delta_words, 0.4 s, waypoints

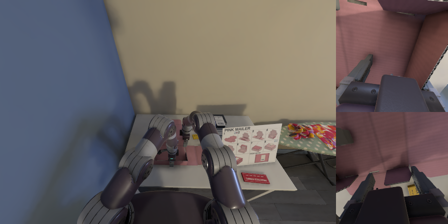R 133 813 531, -1 100 1, 3 -1 100, 94. L 27 853 396, 0 100 3, -3 3 -100, 94. Base. Camera 1646, 0 69 73, 100 0 0

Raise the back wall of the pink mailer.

R up 7 near 13 open 1 L down 6 away 1 tipnear 1 B500500500
